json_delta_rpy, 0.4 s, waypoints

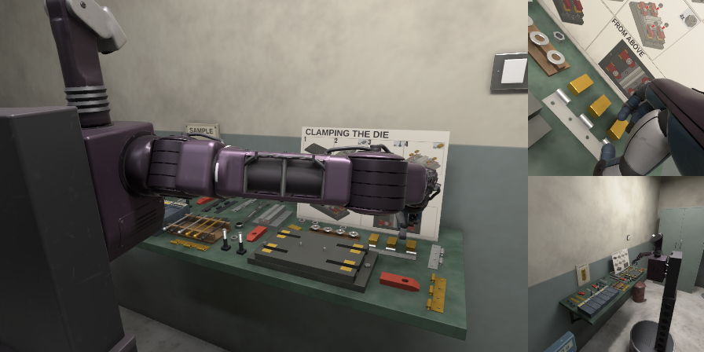R 448 -516 67, 0 1 -100, 99 10 1, 19, tips 14 17 90, 14 61 91, 5 37 62, -8 34 56, -18 33 50. Base. Camera -373 -512 469, 88 38 -29, 39 -92 -5

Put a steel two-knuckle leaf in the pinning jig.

{"arm": {"position": {"x": 5.8, "y": -82.6, "z": -11.9}, "rotation": {"roll": -0.4, "pitch": 0.5, "yaw": -11.2}, "grip": 0.23, "thumb": {"thumb_x": -0.2, "thumb_y": -0.8, "thumb_z": 0.1}, "index": {"index_x": -0.5, "index_y": 0.0, "index_z": 0.1}, "middle": {"middle_x": 0.0, "middle_y": 0.1, "middle_z": -0.6}, "ring": {"ring_x": -0.1, "ring_y": -0.1, "ring_z": 0.6}, "little": {"little_x": 0.7, "little_y": 0.2, "little_z": -0.6}}, "base": {"forward": 0.1, "left": 0.1, "turn_left": 0.0}}
